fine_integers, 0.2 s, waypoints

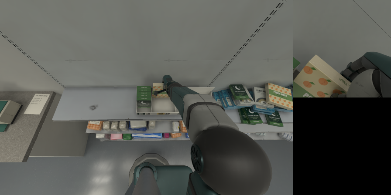R 59 653 270, -2 18 -98, 5 98 17, 20, tips 16 33 123, 21 67 125, 5 68 125. Base. Head 90 62. Camera -60 238 890, 0 47 -88, 100 0 0
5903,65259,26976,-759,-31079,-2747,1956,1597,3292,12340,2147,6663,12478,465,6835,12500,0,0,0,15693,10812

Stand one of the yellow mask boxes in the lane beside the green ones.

5896,65252,26858,-759,-31060,-2752,542,1648,3792,12190,2096,6262,12378,465,6635,12450,7,0,3,15673,10811
